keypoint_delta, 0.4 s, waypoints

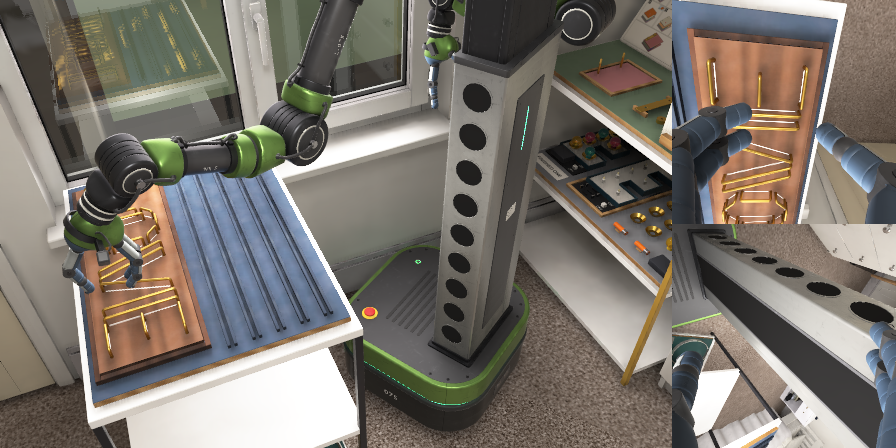R 265 843 1433, 34 71 -61, 72 -62 -32, 126, tips 0 -75 146, 12 74 147, -12 74 147. L -431 784 756, -7 100 -3, -93 -8 -36, 50, tips 0 34 146, 12 -33 147, -12 -33 147. Base. Camera 1754, -3 67 75, 100 5 0

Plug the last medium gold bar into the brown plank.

R501500500499500500499500500 L633464538511504505519495509t500500500i500500500m500500500 B500500500
